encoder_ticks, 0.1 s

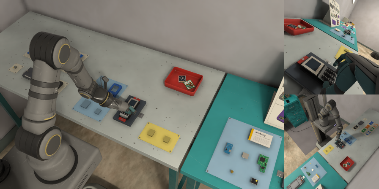R joints -4 32 6 133 92 -42 7, 415 -50 33, 34 2 -94, 2 -100 -2, 32, tips 13 9 91, 13 70 92, 5 37 62. Torso joints 574. Base. Camera -122 -498 962, 53 36 -77, 49 -87 -7
2001,2416,2117,3556,3089,1576,2133,32,13,9,91,13,70,92,5,37,62,574,0,0,2048

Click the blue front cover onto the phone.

2007,2377,2125,3567,3123,1573,2092,32,13,9,91,13,70,92,5,37,62,574,0,0,2048
